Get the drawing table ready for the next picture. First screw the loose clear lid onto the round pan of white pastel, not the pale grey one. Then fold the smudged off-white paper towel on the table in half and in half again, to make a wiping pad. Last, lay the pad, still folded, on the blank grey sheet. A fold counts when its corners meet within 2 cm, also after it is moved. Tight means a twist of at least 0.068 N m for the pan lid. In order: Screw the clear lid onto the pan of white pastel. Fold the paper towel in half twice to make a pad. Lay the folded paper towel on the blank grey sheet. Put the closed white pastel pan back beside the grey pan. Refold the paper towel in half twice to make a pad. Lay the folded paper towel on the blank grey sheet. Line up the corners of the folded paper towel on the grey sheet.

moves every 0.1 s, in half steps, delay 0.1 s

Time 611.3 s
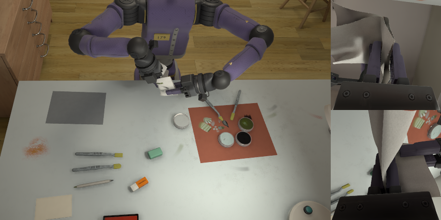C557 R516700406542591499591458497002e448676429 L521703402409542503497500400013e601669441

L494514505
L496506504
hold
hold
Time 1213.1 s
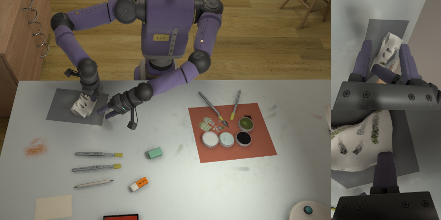C557 R453740414500600500533500594000e424687463 L464732392419554478448416486038e550689428

R502488502
R500482502
R502478502
R502480500
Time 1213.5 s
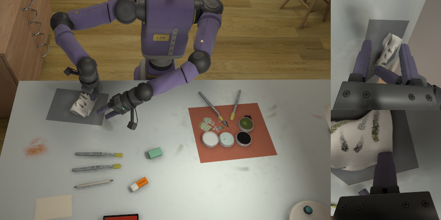C557 R453737414500600499533500594000e424687463 L464732392419554478448416486038e550689428

R501482494
R500488482e508508479
R500494472e513518471
R501498468e515524469
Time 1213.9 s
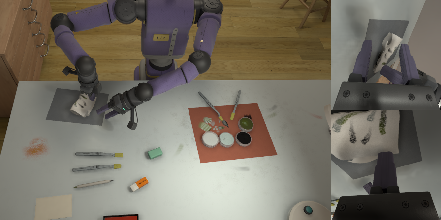C557 R452734410500600500533500594000e425688459 L464732392419554478447416486038e550689428

R499500468
R499498468
R501498470
R500502476
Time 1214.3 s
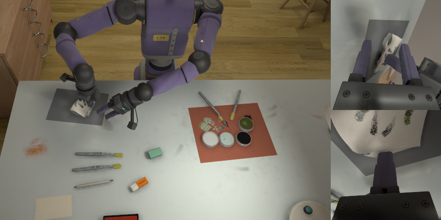C557 R452734402500600500533500594000e428692453 L464732392419554478447416486038e550689428

R499506484
R501510492
R502514498
R502516502
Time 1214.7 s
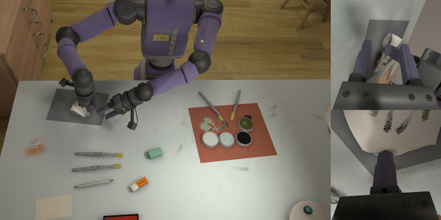C557 R452737399500600500533500594000e430694451 L464732392419554478448416486038e550689428

R502516504
R502512504
R502506502
R502502502
